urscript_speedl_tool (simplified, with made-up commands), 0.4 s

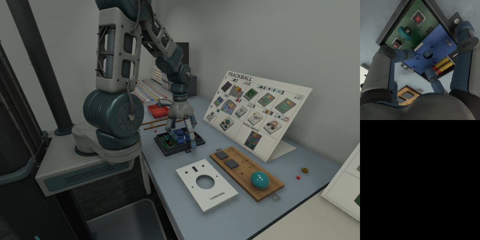R 0 376 608, 3 100 -5, 90 0 44, 41, tips 0 -30 157, 101 0 154, 0 30 158, -101 0 154. Base. Camera 1224, -1 45 90, 100 2 0

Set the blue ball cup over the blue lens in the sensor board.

speedl(in_tool([0.000, 0.000, 0.000, 0.00, 0.00, 0.00]), a=5)
rq_move(171)
set_thumb([0.000, -0.017, 0.001])
set_index([0.038, 0.000, -0.028])
set_middle([0.000, 0.020, 0.003])
set_ring([-0.034, 0.000, -0.027])
set_base([0.000, 0.000, 0.000])
